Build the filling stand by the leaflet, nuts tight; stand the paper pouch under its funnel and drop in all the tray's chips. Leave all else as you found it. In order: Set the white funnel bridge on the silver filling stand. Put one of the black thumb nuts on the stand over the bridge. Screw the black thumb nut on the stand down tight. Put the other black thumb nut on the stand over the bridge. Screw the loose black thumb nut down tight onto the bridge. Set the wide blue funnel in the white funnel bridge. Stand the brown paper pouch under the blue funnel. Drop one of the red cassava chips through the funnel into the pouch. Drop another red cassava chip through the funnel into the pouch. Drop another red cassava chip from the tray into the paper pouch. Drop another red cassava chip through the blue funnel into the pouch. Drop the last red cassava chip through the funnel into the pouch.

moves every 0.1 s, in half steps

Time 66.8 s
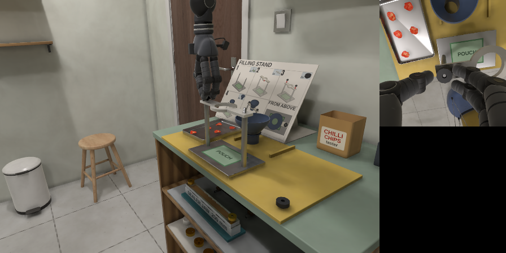C519 R511546452500600499540500408032t500472677i515526678m485527678e498407353

R496496498500468500500
hold
hold
R497500501t500502500i500498500m500498500
R496502500t500505500i500494500m500494500e512522502
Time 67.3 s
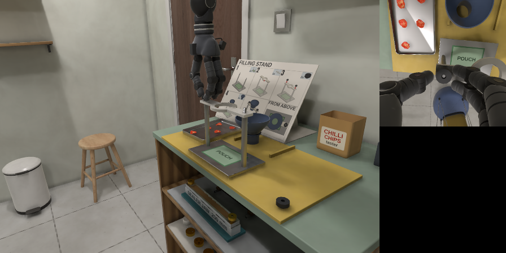C519 R511546452499600499553500415031t500473677i515526678m485527678e496405353

R496502500e519526499
Rt500505500i500494500m500494500e516526500
R496498500500504500500t500505500i500495500m500494500
R496498500501510498500t500501499i500498499m500498499e513524500
R497496501501526498500t500504498i500496498m500497498
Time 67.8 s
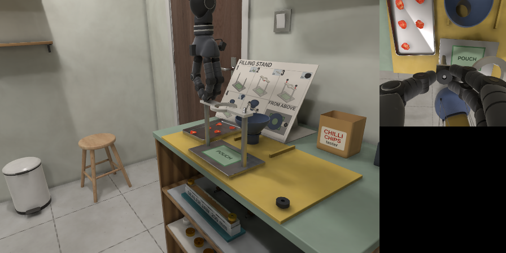C519 R511547452500600500550500413020t500478677i515521679m485520679e500410352

R498498499500548500500t500508497i500493497m500494497
R498498499499574502500t500509497i500492497m500493498
R497496501500594500500
R498496499500604500500
R498496499500604500500e524544497
